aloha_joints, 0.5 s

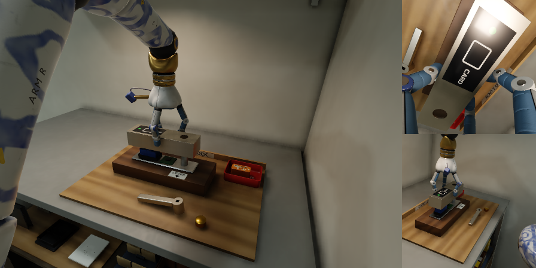R joints -5 34 -6 78 3 69 7, 593 11 139, 0 0 -100, 99 -15 0, 60, tips 0 -51 146, 26 17 145, -26 17 145. Torso joints 454. Camera 56 -186 411, 89 15 -43, 19 -98 4
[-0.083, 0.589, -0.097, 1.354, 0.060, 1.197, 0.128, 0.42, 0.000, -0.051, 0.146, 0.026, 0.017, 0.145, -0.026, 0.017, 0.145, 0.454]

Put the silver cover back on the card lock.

[-0.081, 0.636, -0.092, 1.428, 0.065, 1.075, 0.124, 0.31, 0.000, -0.032, 0.144, 0.025, 0.004, 0.143, -0.026, 0.005, 0.143, 0.454]
